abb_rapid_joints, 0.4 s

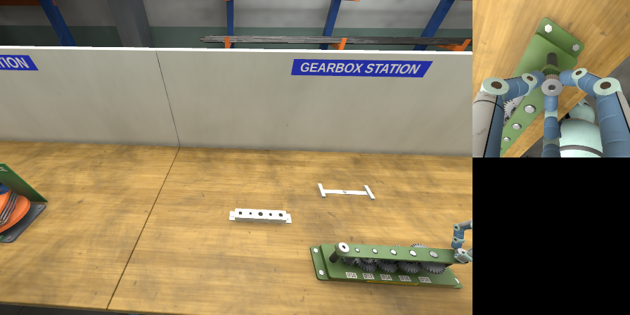R joints 52 21 100 9 54 120, 294 -381 127, 0 1 -100, -100 -5 0, 21, tips 0 -17 146, 16 10 146, -17 10 145. Torso joints 250. Base. Camera 58 215 646, 75 4 -66, 6 -100 0
MoveAbsJ [52.0,20.7,99.8,9.1,54.4,120.3], vmax, fine, tool0;
g_MoveTo 21.1;
Set_thumb [0.0,-17.2,146.0];
Set_index [16.3,9.8,145.9];
Set_middle [-16.8,9.7,145.4];
Set_torso [250.1];
Set_base [0.0,0.0,0.0];

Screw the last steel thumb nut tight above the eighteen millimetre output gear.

MoveAbsJ [52.0,20.9,99.5,9.0,54.7,167.6], vmax, fine, tool0;
g_MoveTo 6.0;
Set_thumb [0.0,-9.4,142.6];
Set_index [4.4,4.4,140.6];
Set_middle [-6.5,3.3,140.6];
Set_base [-0.2,-0.1,0.0];
